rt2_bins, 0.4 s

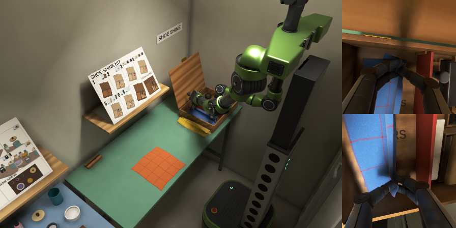R 411 -160 891, 0 -15 -99, 2 -99 15, 0, tips 0 -14 142, 12 -4 144, -12 -1 142. L 606 -151 890, 35 -13 -93, 2 -99 15, 0, tips 0 6 141, 12 -7 144, -12 -6 144. Base. Camera -289 1229 2240, 47 -59 -66, -78 -63 0

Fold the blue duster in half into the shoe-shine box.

0 128 125 127 126 127 128 255 128 128 128 128 128 128 128 128 128 128 125 127 126 127 128 255 128 128 128 128 128 128 128 128 128 128 128 128
